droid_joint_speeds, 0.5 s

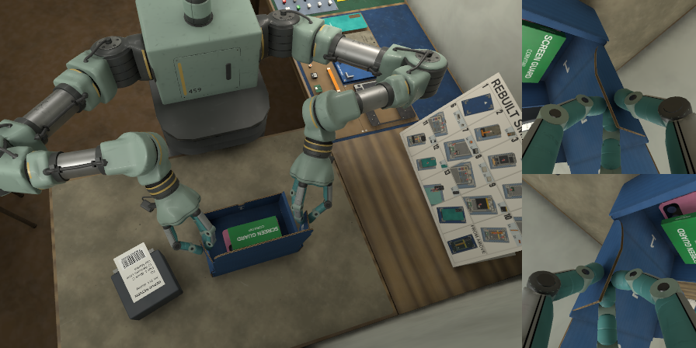R joints 106 45 -87 127 -137 86 129, 525 -112 1019, 64 29 -71, -41 91 0, 8, tips 0 -14 146, 4 9 145, -11 4 145. L joints 107 46 -88 127 -136 84 129, 524 116 1019, 64 -30 -71, 42 91 0, 8, tips 0 15 146, 4 -9 146, -10 -3 146. Torso joints 253. Base. Camera 710 -94 1769, -38 18 -91, 29 96 7

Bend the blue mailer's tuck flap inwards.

[0.11, 0.23, 0.14, 0.01, 0.43, -0.07, -0.43, 0.72, 0.000, -0.022, 0.000, 0.028, 0.007, 0.002, -0.019, 0.014, 0.002, 0.09, 0.24, 0.13, 0.01, 0.41, -0.07, -0.43, 0.58, 0.000, 0.041, 0.000, 0.047, -0.016, 0.002, -0.036, -0.024, 0.000, 0.000, 0.000, 0.000, 0.000]
